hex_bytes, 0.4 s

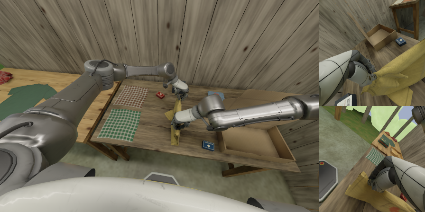R 111 550 273, 0 100 0, -99 0 14, 0, tips 19 50 131, 20 64 135, 6 59 134, -11 57 131. L 143 549 498, 0 100 0, -99 0 14, 0, tips 18 -48 132, 25 -62 135, 6 -60 134, -11 -56 131. Base. Head 9 52. Camera 735, 0 79 62, 100 0 0

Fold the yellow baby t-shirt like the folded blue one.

80971C8BD800800800FFF8008008008008008008008008008008008007F97118B9800800800FFF800800800800800800800800800800800800800800800800800
